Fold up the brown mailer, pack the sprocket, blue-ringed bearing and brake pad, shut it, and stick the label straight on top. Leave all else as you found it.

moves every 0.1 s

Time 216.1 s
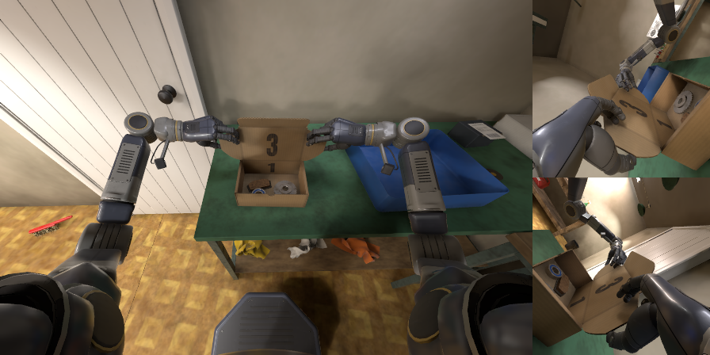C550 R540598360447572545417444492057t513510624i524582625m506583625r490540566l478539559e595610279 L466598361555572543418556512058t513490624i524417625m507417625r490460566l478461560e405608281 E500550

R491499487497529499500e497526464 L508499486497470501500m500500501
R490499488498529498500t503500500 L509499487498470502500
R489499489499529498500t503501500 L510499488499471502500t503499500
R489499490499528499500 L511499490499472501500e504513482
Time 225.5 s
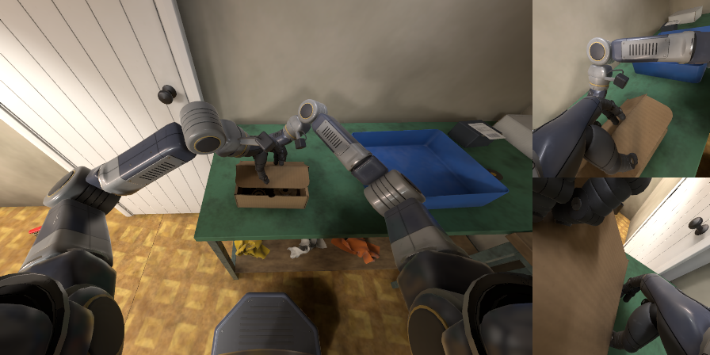C550 R503625368500600500401500513056t514512624i524583625m507583625r490540566l478539560e573590307 L502595330529596495453509412058t516490624i524417625m506417625r490460566l478461560e404580297 E500550

R499500498 L498505498519502492500m501500501
Rt501499500 L498505497522503490500t499499500e482532471
L498505497523504490500
L498506498523505490500
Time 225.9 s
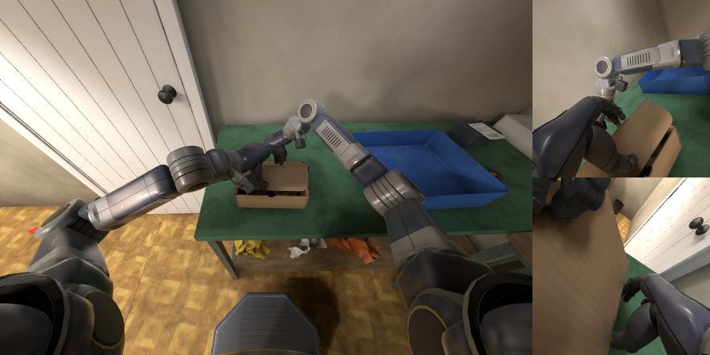C550 R503625368500600500401500513057t514511624i524583625m507583625r490540566l478539560e573590307 L502597330542588523452543423059t516491625i524417625m507417626r490460566l478461560e398593286 E500550

Rt502499501 L498507500522505489500t498498500
L498509503519505491500t498497500
L499511506515505493500
Rt503501500 L500515507511504494500
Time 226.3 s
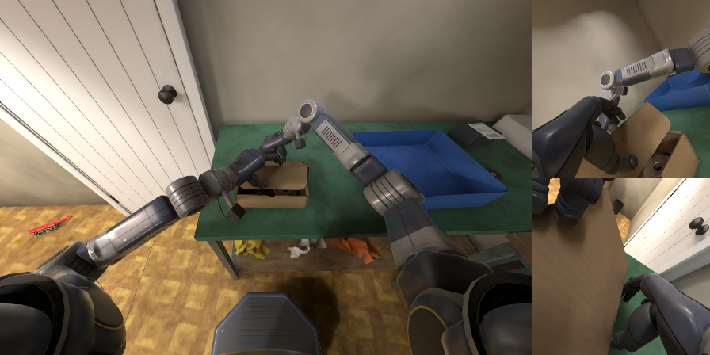C550 R503625368500600500401500513059t514509625i524583625m507583625r490540566l478539560e573590307 L502600332554573541454567441058t515490625i524417625m507417626r490460566l478461560e395608268 E500550

L500519505509505495500t498496500
Rt503502500 L499522500510506496500
L498523495511507495500
L498521497509506496500t498497499
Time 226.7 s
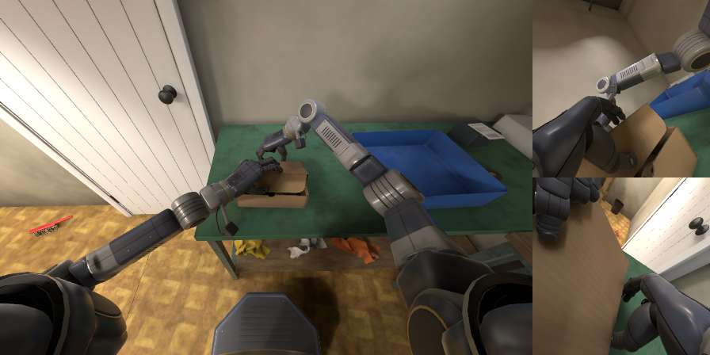C550 R503625369500600500401500513057t514510624i523583625m507583625r490540566l478539560e573590308 L502607331563562546454578457058t515490625i524417625m507417626r490460565l479461559e392610258 E500550

Rt504501500 L498517500505504498500
L498512501500501502500
L497508501495497507500t498497500l500501500
Rt505501500 L496506499489494514500
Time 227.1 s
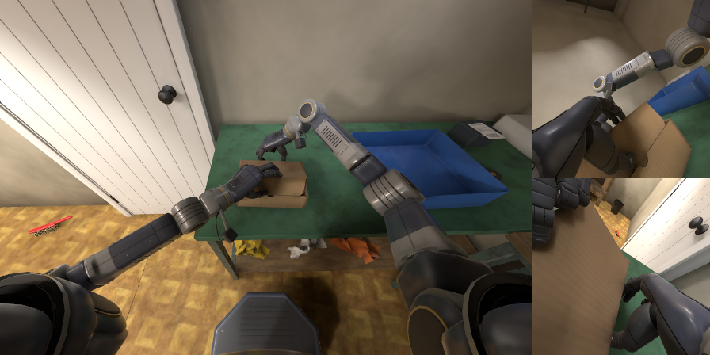C550 R503625369500600500401500513057t514511624i523583625m507583625r490540566l478539560e572590307 L501610330558567546450575456056t514487624i524415625m507417626r490460566l479461560e391610256 E500550

L495506495485492519500t500499500r499501502e504494524
L494508492484491521500t501502500i499504500
L493511491484490520500i499505500r500500499
R500497500 L494513491486492516500i499506500r500499499
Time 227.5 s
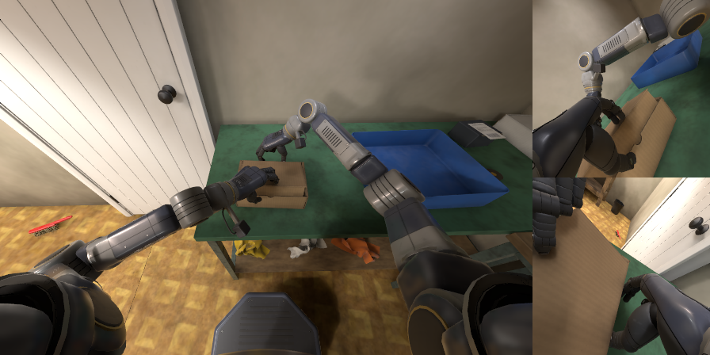C550 R503625368500600500401500513057t516511624i524583625m507583625r490540566l478539560e572590307 L498614326531589534440546434058t514488624i524415625m507416626r490460566l478461559e394607267 E500550

R500494503 L497515492489496512500m499501499
R500483506 L498515495492498508500i500505500
R502473507t498500500 L499514498495499504500
R510467504500502500500 L500510499497500502500m500501500
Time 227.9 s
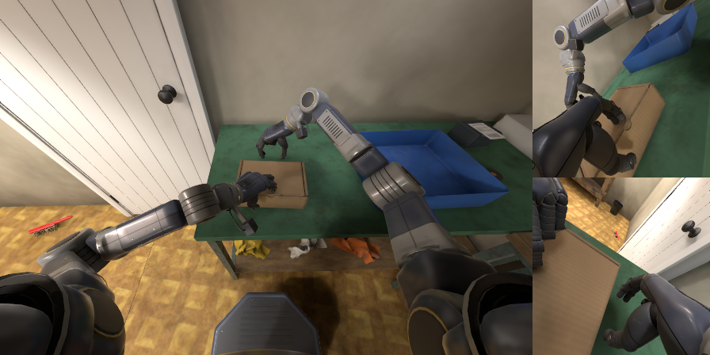C550 R504617371500600500401500513057t517511624i524583625m507583625r490540566l478539560e571586309 L497621324521595525439532428056t514489624i524419625m506416625r490460566l478461559e397605274 E500550

R520467500500505500500t497499500e514484500 L500506499
R535473496500507500500e526491493 L501503499499500501500i500501500m500502500
R546482492500509500500e533499487 Li500499500
R551487491500511500500e535505482
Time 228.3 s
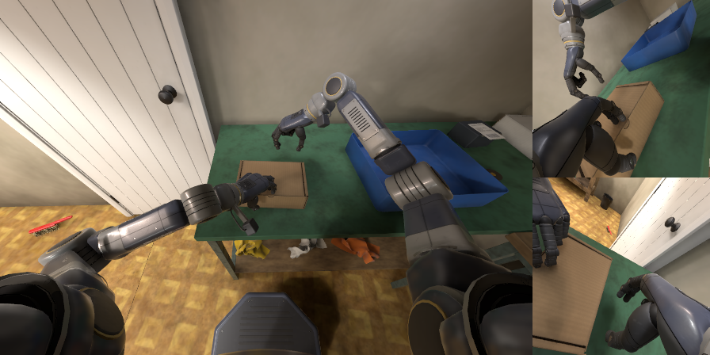C550 R520607370500600500403500525057t515511624i524583625m507583625r490540566l478539560e582582306 L497622324520595524439531428056t514489624i524420625m506416625r490460566l478461559e397606274 E500550

R550489489500512500500e534505480 Li500498500
R546491482500513501500e535509474 Lm501502501
R541492474501516502500e536514467 Li500498500
R535494465502520503500
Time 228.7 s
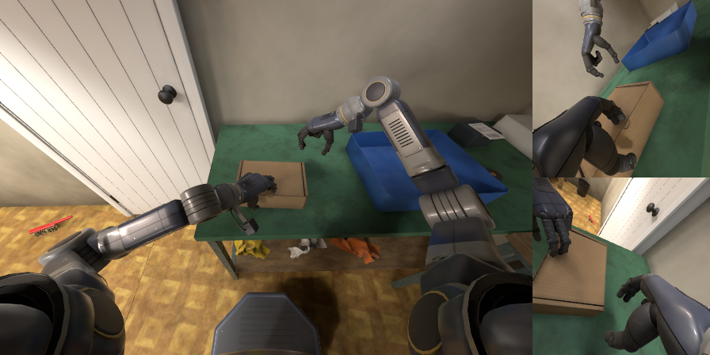C550 R539603361498600502412497547057t515511624i524583625m507583625r490540566l478539560e598587295 L496621324520595524439532428056t514489624i524418625m506417625r490460566l478461559e397606274 E500550

R531496458503521503500
R529497456503522503500
R528497456503522504500
R527497458502521504500e514521452
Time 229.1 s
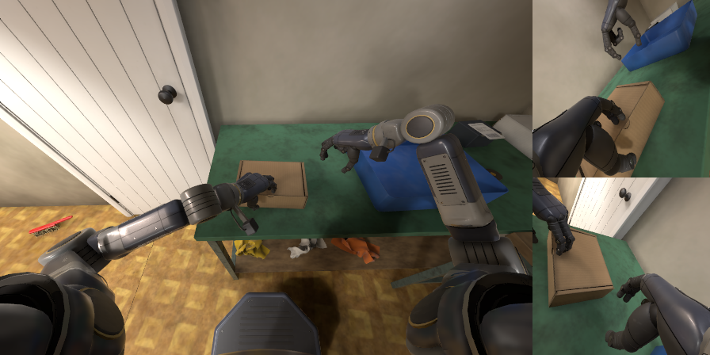C550 R553602343494599509433489573057t515511624i524583625m507583625r490540566l478539560e609598273 L496621325520595524439532428057t514489624i524417625m506417625r490460566l478461559e397606274 E500550

R525497461502520503500
R519498471501515502500
R512499481501509501500
R505499491500504500500
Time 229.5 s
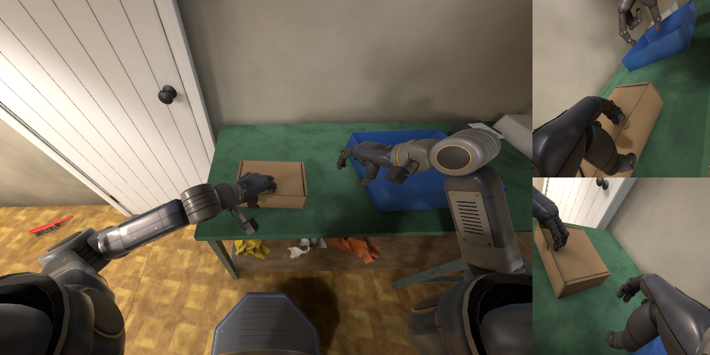C550 R560601333493599513449485585057t515511624i524583625m507583625r490540566l478539560e611605258 L496621325520595524439532428057t514489624i524417625m506417625r490460566l478461559e397606274 E500550

Lm501502501
R500500500
hold
R500499499
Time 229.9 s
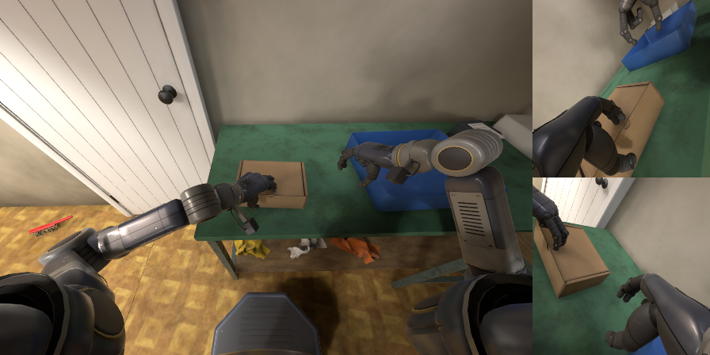C550 R560601332493599512449486585057t515511624i524583625m507583625r490540566l478539560e611605258 L496621325520595524439532428057t514489624i524417625m507417625r490460566l478461559e397606274 E500550

R500496499e501495500 L500499498e499494501
R500490499e500490500 L500493498e499488501
R500484499e500484500 L501485499e500483501
R499478499e500479501 L500478499m499499499e501479502
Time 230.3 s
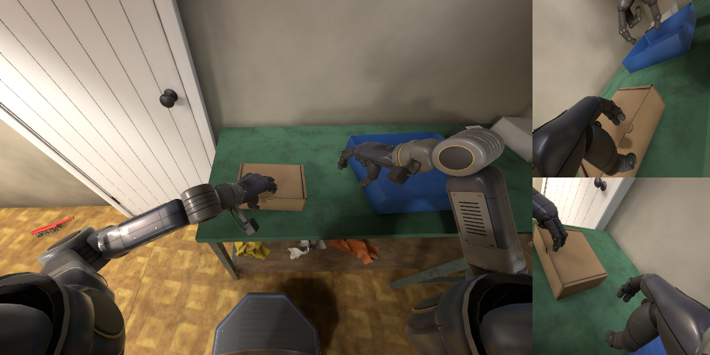C550 R560600332493599512449486585057t515511624i524583625m507583625r490540566l478539560e612606258 L497622324520595523438531428056t514489624i524417625m507419626r490460566l478461559e397606274 E500550

R499474499e501475503 L499473499e500476503
R499474499e501476503 L499474499e500477503
R499478499e500479502 L500478499m500499500e500479501
R499480499e500480500 L500480499e500480500
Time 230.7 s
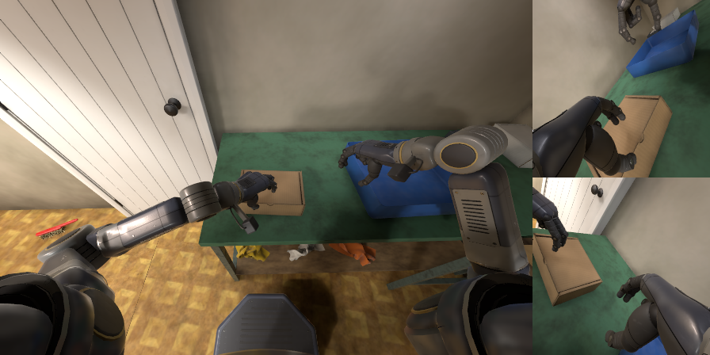C550 R560599332493599512449486585057t515511624i524583625m507583625r490540566l478539560e612605259 L496620324520595523438531428057t514489624i524417625m506417625r490460566l478461559e397605275 E500550

R500480499e500480500 L500480499e500480500
R500479499e500480500 L500480499e500480500
R500480499e499480500 L500479499e500480500
R499479499e500479501 L500478499e500479500
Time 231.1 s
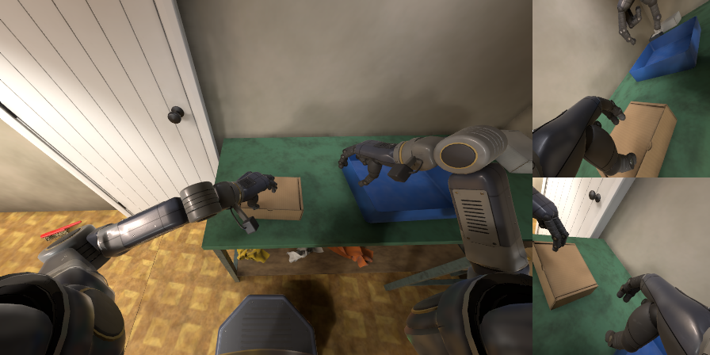C550 R560599332493599512449486585057t515511624i524583625m507583625r490540566l478539560e612605258 L497620324520595523438531428057t514489624i524417625m506417625r490460566l478461559e397606275 E500550

R499478499e500479501 L499479499e500479500
R499479499e500480501 L499480499e500480500
R499481498e500481500 L499480499e500481500
R500481498e500481500 L500480499e500481500
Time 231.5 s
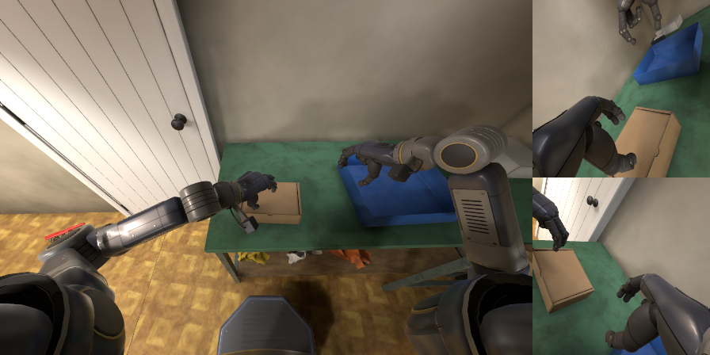C550 R560599332493599512449486585057t515511624i524583625m507583625r490540566l478539560e612605258 L496620324520595523438531428057t514489624i524417625m506417625r490460566l478461559e397605275 E500550

R500483499e498483499 L500484498e500481498
R500489499e497487497 L500490499e500485496
R499495499 L499495499
hold
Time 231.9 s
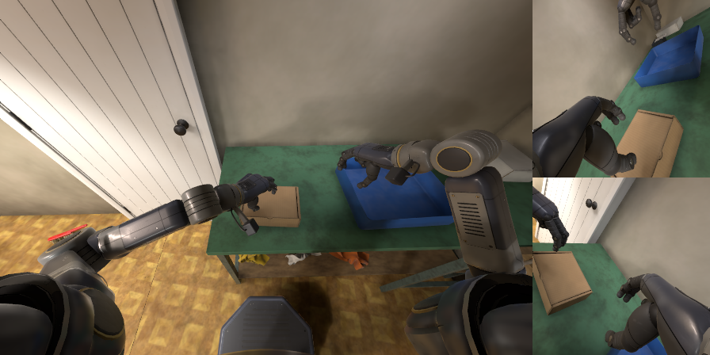C550 R560601332493599512449486585057t515511624i524583625m507583625r490540566l478539560e611605257 L497622324520595523438531428057t514489624i524417625m506417625r490460566l478461559e397605274 E500550

hold
hold
R500499499
hold
B501496500
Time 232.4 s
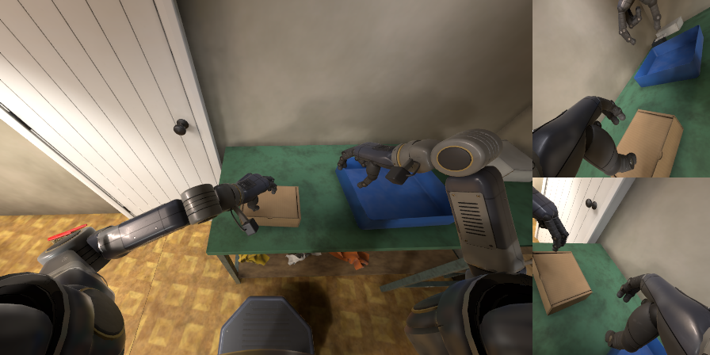C550 R560601332493599512449486585057t515511624i524583625m507583625r490540566l478539560e612605257 L496622324520595523438531428057t514489624i524417625m506417625r490460566l478461559e397605274 E500550

B501489500
L501500500 B502481501
B504474501
B505468501
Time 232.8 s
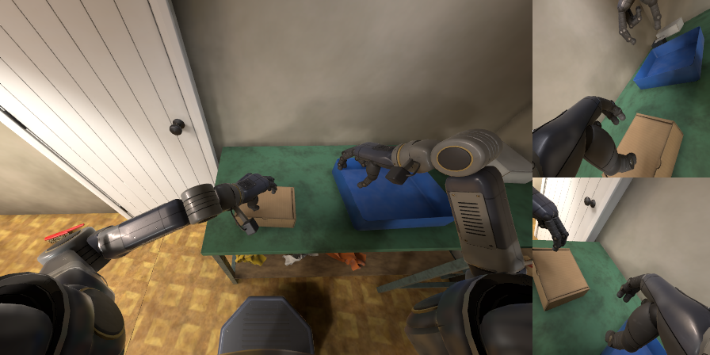C550 R561601333493599512449486585057t515511624i524583625m507583625r490540566l478539560e613605258 L497622325520595523438531428057t514489624i524417625m506417625r490460566l478461559e398605275 E500550

B505462501
B506456501
B507451501
B507447501
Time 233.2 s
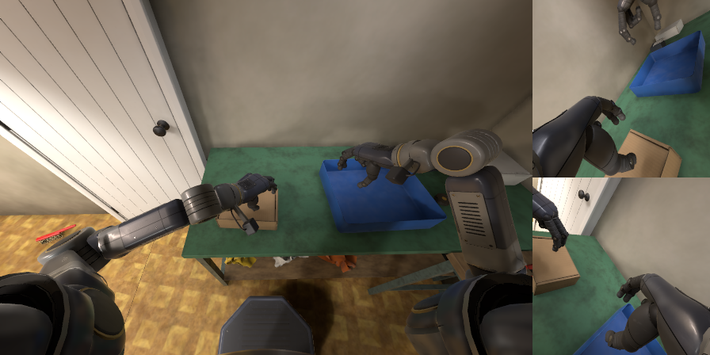C550 R561601332493599512449486585057t515511624i524583625m507583625r490540566l478539560e612605258 L497622324520595523438531428057t514489624i524417625m506417625r490460566l478461559e397605274 E500550

B508443501
B509439501
B509436502
B509435502
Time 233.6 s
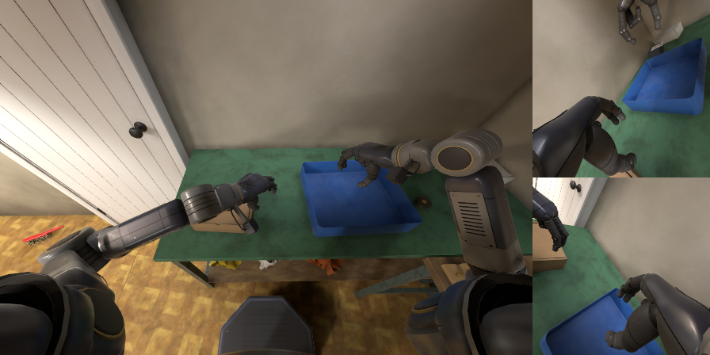C550 R560601332493599512449486585057t515511624i524583625m507583625r490540566l478539560e612605257 L497622324520595523438531428057t514489624i524417625m506417625r490460566l478461559e397605274 E500550

B509434502
B509434501
B509435502
B509436502
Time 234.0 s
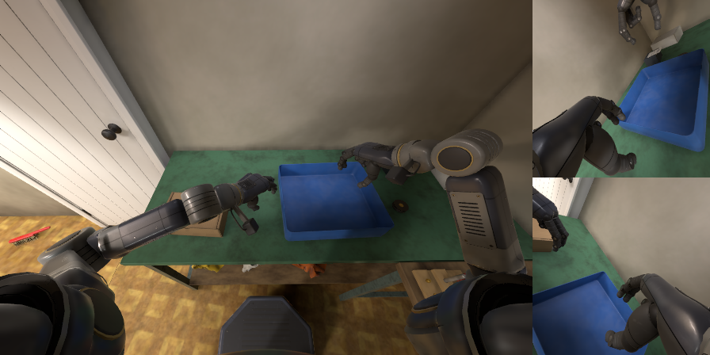C550 R560601332493599512449486585057t515511624i524583625m507583625r490540566l478539560e611605257 L496622324520595523438531428057t514489624i524417625m506417625r490460566l478461559e396605274 E500550

B509438502
B508441501
B507445501
B507449501
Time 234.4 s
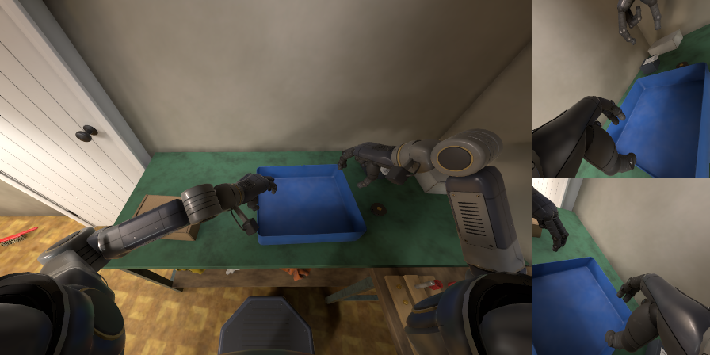C550 R560601332493599512449486585057t515511624i524583625m507583625r490540566l478539560e611605257 L496622324520595523438531428057t514489624i524417625m506417625r490460566l478461559e396605274 E500550

B506455501
B505460501
B505466501
B504472501
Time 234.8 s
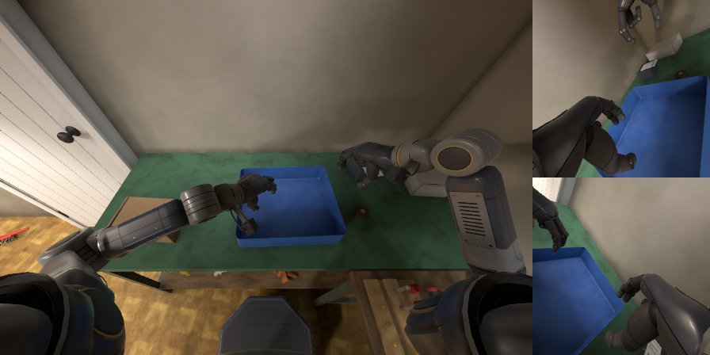C550 R560601332493599512449486585057t515511624i524583625m507583625r490540566l478539560e611605258 L496622324520595523438531428057t514489624i524417625m506417625r490460566l478461559e396605274 E500550

B503480500
B502487500
B501493500
hold
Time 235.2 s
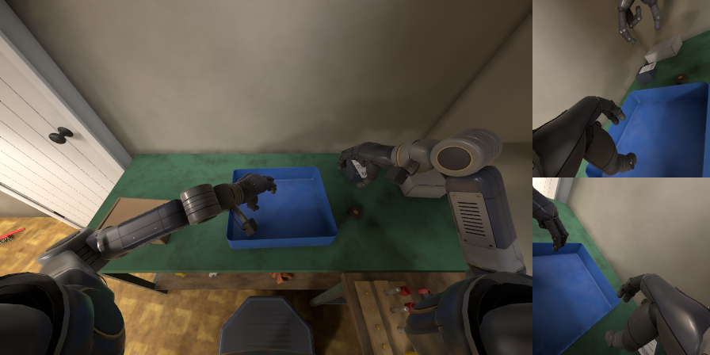C550 R560601332493599512449486585057t515511624i524583625m507583625r490540566l478539560e611605257 L496622324520595523438531428057t514489624i524417625m506417625r490460566l478461559e396605274 E500550

hold
hold
hold
hold
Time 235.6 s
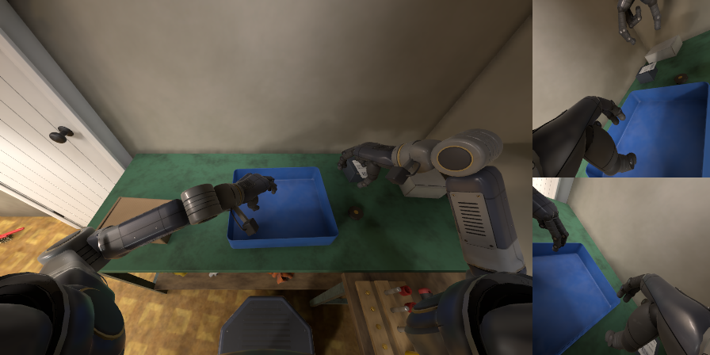C550 R560601332493599512449486585057t515511624i524583625m507583625r490540566l478539560e612605258 L497622324520595523438531428057t514489624i524417625m506417625r490460566l478461559e397605274 E500550

hold
Rt500497501i499505501m499493498
Rt500489501i496513501m498475486
Rt500482499i494518499m499465467
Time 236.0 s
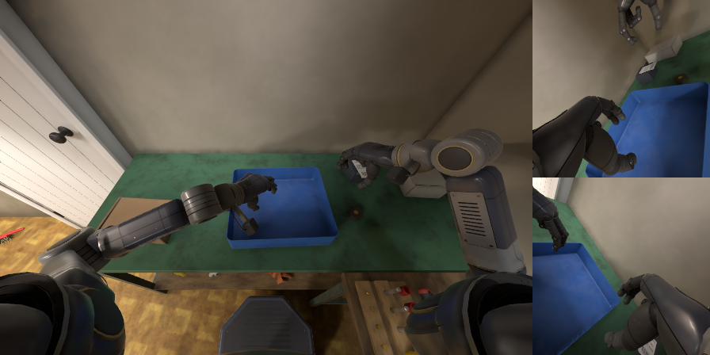C550 R560601332493599512449486585060t515506625i522590626m506571621r490540566l478539560e612605257 L496622324520595523438531428057t514489624i524417625m506417625r490460566l478461559e397605274 E500550

Rt500482498i494516498m500473460
Rt500488498i495509498m501487467
Ri497504499
Rm501499493
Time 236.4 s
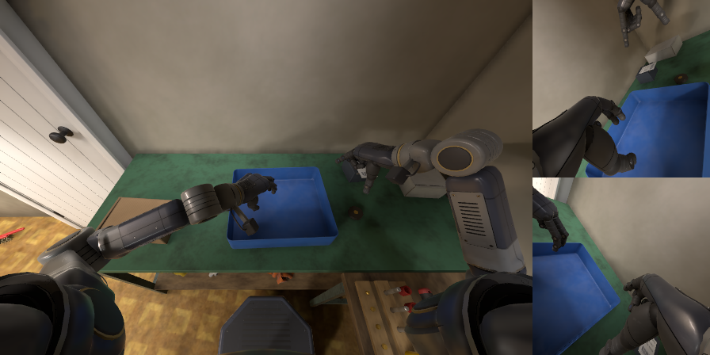C550 R560601332493599512449486585072t515488623i516606624m506544577r490540566l478539560e612605257 L496622324520595523438531428057t514489624i524417625m506417625r490460566l478461559e397605274 E500550

hold
R501501500t500505501i500495501m500500499
R507505504501501500500t500511501i500488501
R517510509503502501500t500513501i500488501
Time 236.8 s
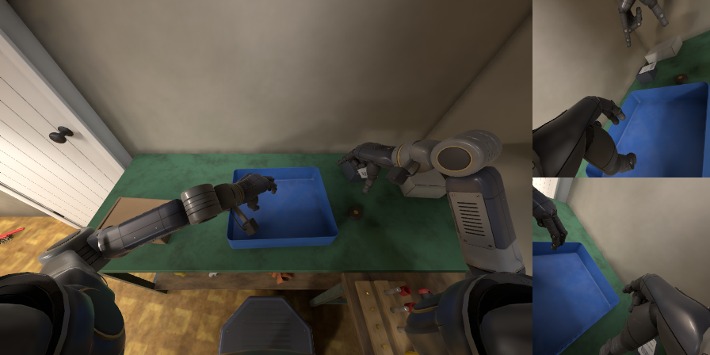C550 R562602333493599513449486585062t515494624i515598626m506544575r490540566l478539560e611606257 L497622324520595523438531428057t514489624i524417625m506417625r490460566l478461559e397605274 E500550

R529518516504504502500t500513500i500491499
R538525522505505503500t500512500i500490499
R543528526506506503500t500513500i500489500
R544529527507506503500t500513500i500487500e490513490
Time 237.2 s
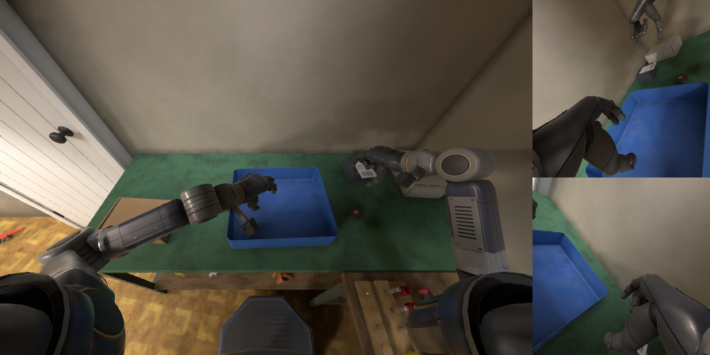C550 R577612344490597520456477587039t515510624i515583625m506543575r490540566l478539560e606614251 L496622324520595523438531428057t514489624i524417625m506417625r490460566l478461559e397605274 E500550

R545529527507506502500t500511500i500488500
R544530526507506502500t500509500i500488500
R542531525510507503500t500508500i500493500
R539533523513509504500t500508500i500495500
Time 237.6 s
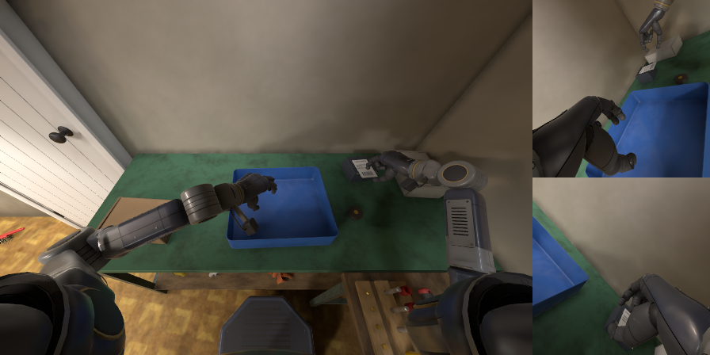C550 R596626356488594532466466588019t515523625i515569625m506543574r490540566l478539560e602618249 L496622324520595523438531428057t514489624i524417625m506417625r490460566l478461559e397605274 E500550

R535535520518510504500t500503500i500496500
R531537518521511504500i500498500
R529537516522512504500t501509498i501490498m500500498r500501498l501500499
R525534514520512504500t500501500i500498500m500501500r500501500l501500500
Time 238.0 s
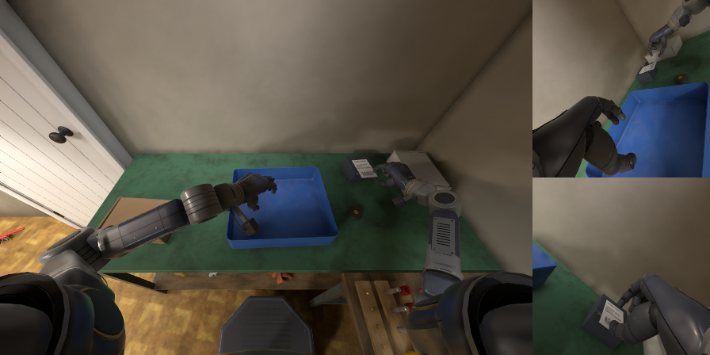C550 R611641366488580559483440578011t515528624i516564625m506543574r490540566l479539560e590627248 L496622324520595523438531428057t514489624i524417625m506417625r490460566l478461559e397605274 E500550

R518526510515509503500t499500500i499501500m500500501
R511516505510506501500t499497501m500500501r500500501
R505506502
hold
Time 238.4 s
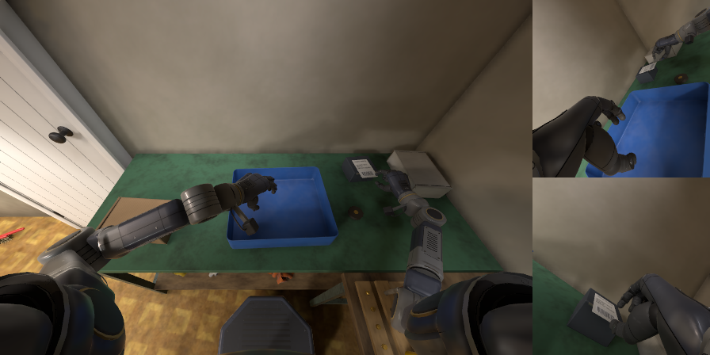C550 R617650370492570571492428569012t515528625i515565625m506544575r490540566l479539560e584629251 L496622324520595523438531428057t514489624i524417625m506417625r490460566l478461559e397605274 E500550

hold
hold
hold
hold
R499498499
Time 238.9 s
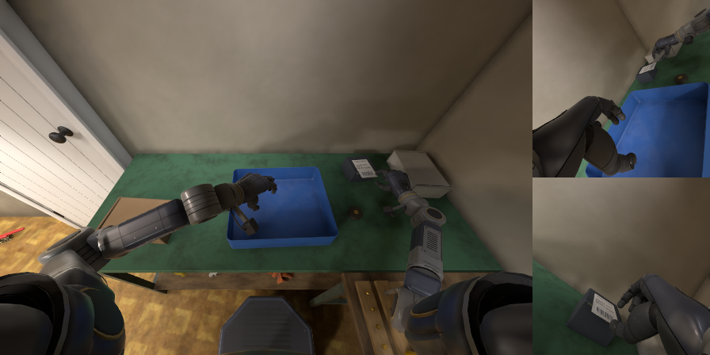C550 R617649370492570571492428569012t515528625i515565625m506544574r490540566l479539560e584629251 L496622324520595523438531428057t514489624i524417625m506417625r490460566l478461559e397605274 E500550

hold
hold
R499502501
R500507504
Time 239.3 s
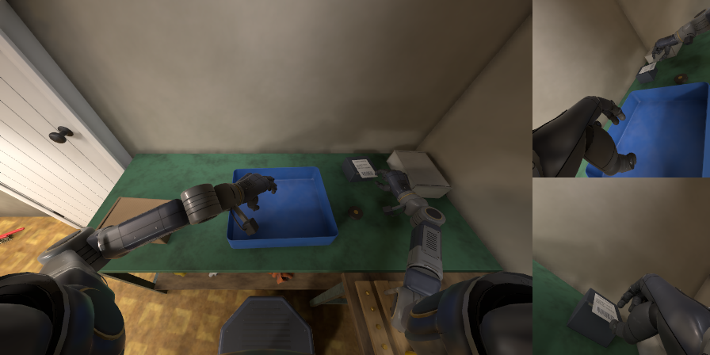C550 R616650370492570571492428569012t515528625i515565625m506544574r490540566l479539560e584629252 L496622324520595523438531428057t514489624i524417625m506417625r490460566l478461559e397605274 E500550

R501512508
R501517512
R500516514500499500500
R500512515e508491518
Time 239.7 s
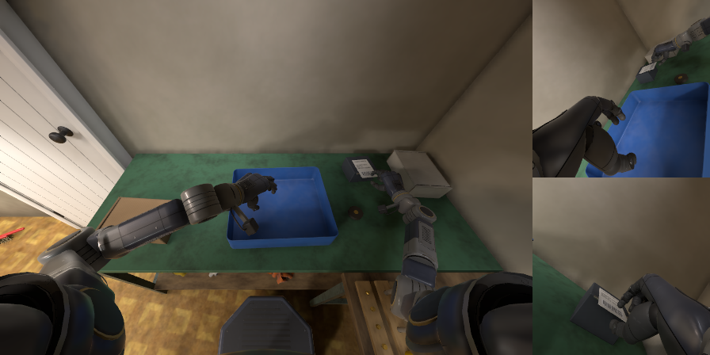C550 R617657376491570571491428569012t515528625i515565625m506544574r490540566l479539560e585627258 L496622324520595523438531428057t514489624i524417625m506417625r490460566l478461559e397605274 E500550

R499507515e506491516
R498503513e503492515
R498501510e502494512
R499500506
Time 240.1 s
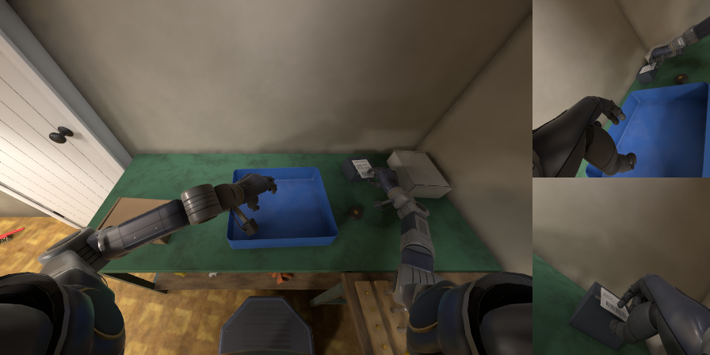C550 R616659382491570571491428569012t515528625i515565625m506544574r490540566l479539560e587624264 L496622324520595523438531428057t514489624i524417625m506417625r490460566l478461559e397605274 E500550

R499499502
hold
hold
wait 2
Rt500506500i500497501
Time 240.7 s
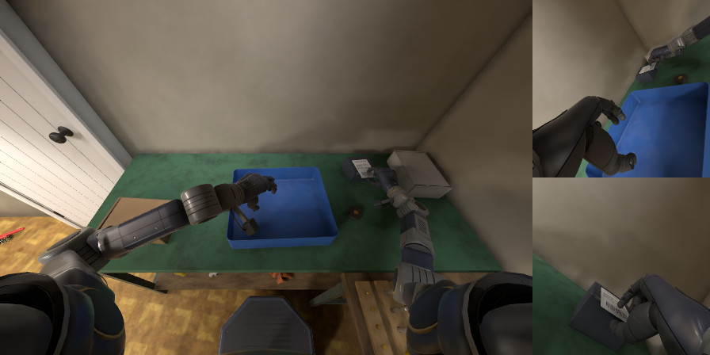C550 R616659382491570571491428569011t515528625i515565625m506544574r490540566l479539560e587624265 L496622324520595523438531428057t514489624i524417625m506417625r490460566l478461559e397605274 E500550

Rt500507500i500496501
Rt500506500i500495500
Rt500506500i501492500
Rt500505500i501493500
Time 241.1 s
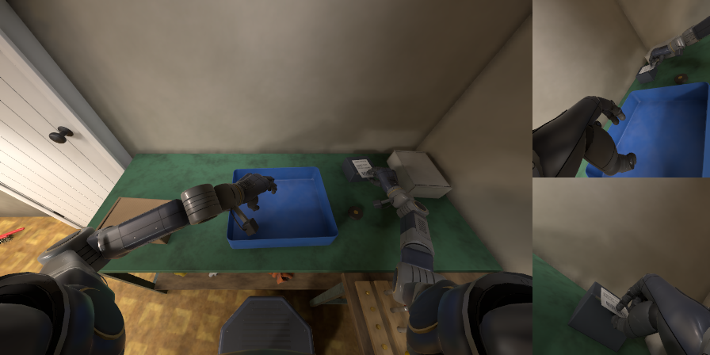C550 R616659382491570571491428569000t515536625i516558626m506544574r490540566l479539560e587624265 L496622324520595523438531428057t514489624i524417625m506417625r490460566l478461559e397605274 E500550

Rt500505500i501493500
Rt500507499i500498499
Rt500505498i501493498
Rt501508497i502488496m500500498r500500498l500500499
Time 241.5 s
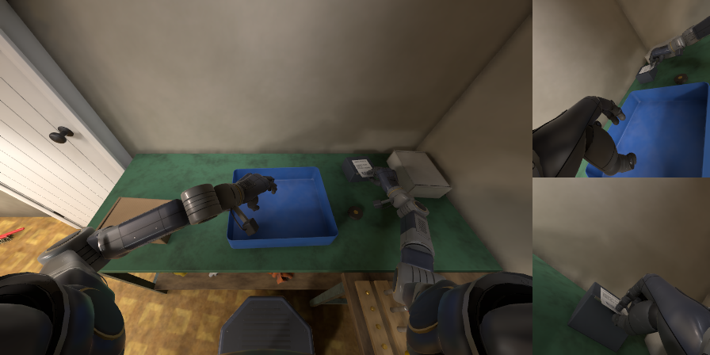C550 R616659382491569571491428569000t515538625i516557627m506544574r490540566l479539560e587624265 L496622324520595523438531428057t514489624i524417625m506417625r490460566l478461559e397605274 E500550

Ri502487496m500500497r500500497l500500497
Rt501507498m500500497
Rm500500497r500500497l500500497
Rt501507498i502487496m500500497r500500497
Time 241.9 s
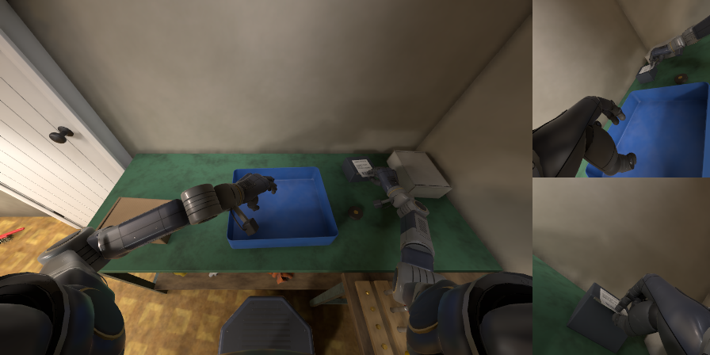C550 R616658382491569572491428569000t515539624i516556626m506544570r490540562l479539556e588624265 L496622324520595523438531428057t514489624i524417625m506417625r490460566l478461559e397605274 E500550

Rt501508497i502486495m500500497l500501498
Rt501510497m500500497r500500497l501501498
Ri503485495m500500497l501501498
R499501499m500500497r500500497l500501498
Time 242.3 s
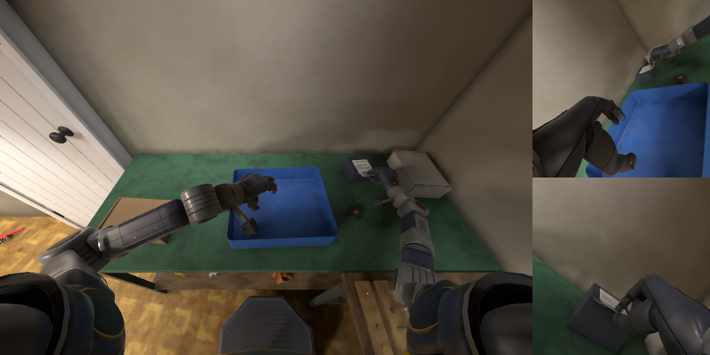C550 R616658382491569572491428569000t515541624i516556627m506544566r491540559l479540554e588624265 L497622324520595523438531428057t514489624i524417625m506417625r490460566l478461559e397605274 E500550

R499499499t501508497m500500497r499501498l500500498
R499494499
R499489499m500501498r500501498l500501498
R499481498
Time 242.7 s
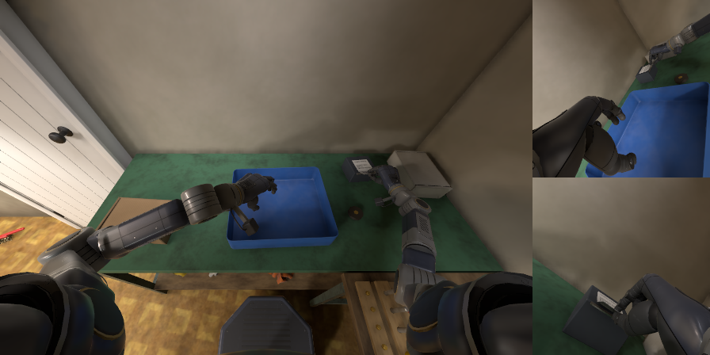C550 R616655382491570571491428569000t516541624i518553626m506544563r490541557l478541551e588624263 L496622324520595523438531428057t514489624i524417625m506417625r490460566l478461559e397605274 E500550

R499473497
R499466497499500500500t501508497r499502499
R499461497498499500500
R501455492495497499500e524488487
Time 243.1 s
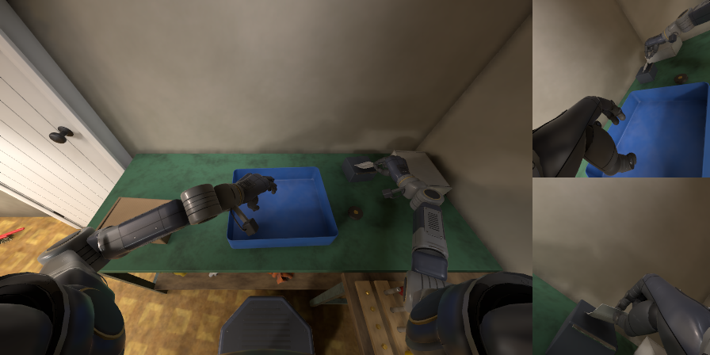C550 R616640382491571569490430571000t515541623i518551626m506545563r490543556l478542551e591623260 L496622324520595523438531428057t514489624i524417625m506417625r490460566l478461559e397605274 E500550

R501451485491495498500e533480484
R499452474486491498500e536473484
R494456466483488497500e535470486
R480467463484488497500e525477484
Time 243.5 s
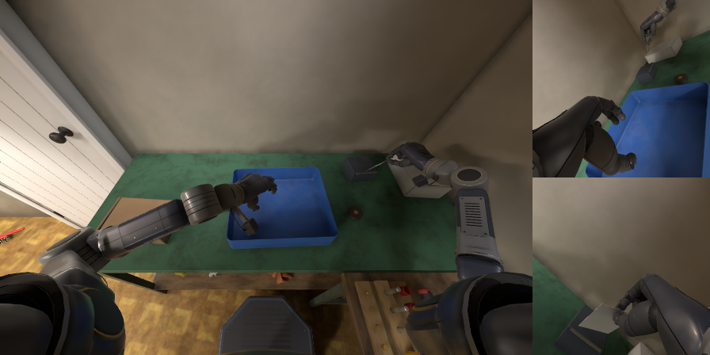C550 R615621369487585552476447581000t515541623i518551626m506545563r490543556l478542551e606613253 L496622324520595523438531428057t514489624i524417625m506417625r490460566l478461559e396605274 E500550

R465478463487489497500e514487483
R453486465490490497500e505496482
R445491466492490497500e501502484
R442493465492490498500e499503486
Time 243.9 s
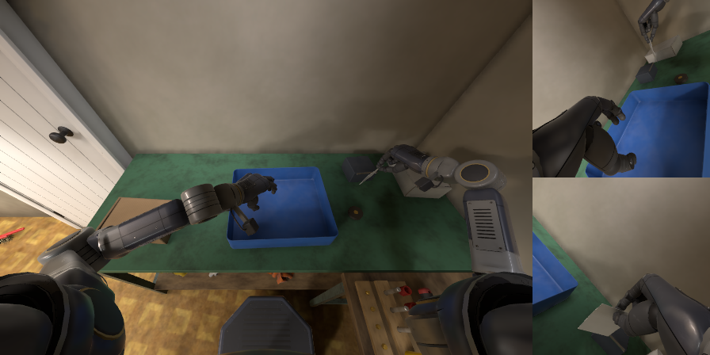C550 R595616353486592537462461584000t515541623i518551626m506545563r490543556l478542551e609610244 L496622324520595523438531428057t514489624i524417625m506417625r490460566l478461559e397605274 E500550

R443493465492491498500t503508497e499501489
R443493466493491497500e500499493
R443494466493491497500e502498498
R445494467493491498500e503496503
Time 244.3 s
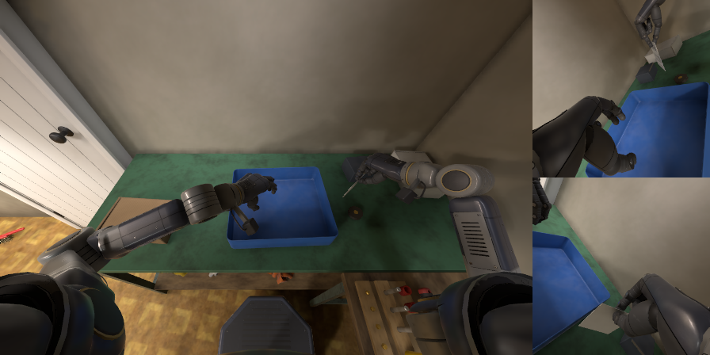C550 R571613338487596525450472582000t516541623i518551626m506545563r490543556l478542551e609611240 L496622324520595523438531428057t514489624i524417625m506417625r490460566l478461559e397605274 E500550

R450493470493492498500
R462495477495494498500
R476497485497496499500
R488499492498498500500
